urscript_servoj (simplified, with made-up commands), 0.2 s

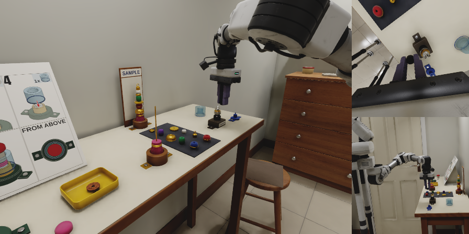R joints -50 109 83 118 70 87 -125, 647 -83 115, 0 0 -100, 83 -55 0, 17. Torso joints 601. Camera 479 622 291, 44 -84 -32, -89 -46 0
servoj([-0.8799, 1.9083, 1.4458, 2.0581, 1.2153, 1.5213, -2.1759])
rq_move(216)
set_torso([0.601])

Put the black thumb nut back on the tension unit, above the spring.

servoj([-0.8012, 1.8878, 1.4626, 1.9994, 1.2450, 1.5309, -2.5180])
rq_move(229)
